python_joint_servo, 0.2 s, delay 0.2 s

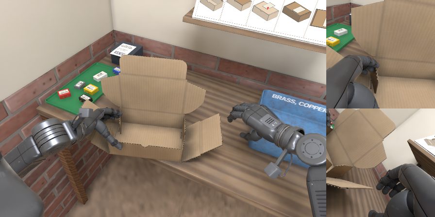R joints 63 47 -33 85 101 -52 -51, 641 -223 128, 46 36 -81, 37 75 55, 40, tips 15 19 124, 21 75 126, 4 74 126, -13 75 122, -28 77 109. L joints 38 31 -29 128 16 -79 90, 538 122 66, 41 -60 -69, -86 -51 -7, 96, tips 15 19 120, 22 -111 121, 4 -112 122, -12 -113 118, -28 -110 98. Torso joints 180. Base. Camera 124 -168 614, 69 24 -68, 37 -93 4
right.servo_j([1.097, 0.824, -0.584, 1.477, 1.764, -0.909, -0.895])
right.gripper.move(0.040)
right.move_thumb(0.015, 0.019, 0.124)
right.move_index(0.021, 0.075, 0.126)
right.move_middle(0.004, 0.074, 0.126)
right.move_ring(-0.013, 0.075, 0.122)
right.move_little(-0.028, 0.077, 0.109)
left.servo_j([0.657, 0.546, -0.498, 2.227, 0.281, -1.386, 1.573])
left.gripper.move(0.096)
left.move_thumb(0.015, 0.019, 0.120)
left.move_index(0.022, -0.111, 0.121)
left.move_middle(0.004, -0.112, 0.122)
left.move_ring(-0.012, -0.113, 0.118)
left.move_little(-0.028, -0.110, 0.098)
torso.move(0.180)
base.move(0.000, 0.000, 0.000)

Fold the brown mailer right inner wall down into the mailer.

right.servo_j([1.045, 0.776, -0.573, 1.418, 1.786, -0.899, -1.009])
right.move_index(0.021, 0.074, 0.125)
right.move_ring(-0.013, 0.074, 0.122)
right.move_little(-0.027, 0.077, 0.109)
left.servo_j([0.657, 0.543, -0.493, 2.210, 0.305, -1.390, 1.576])
left.move_thumb(0.015, 0.018, 0.120)
left.move_index(0.003, -0.106, 0.119)
left.move_middle(0.014, -0.112, 0.122)
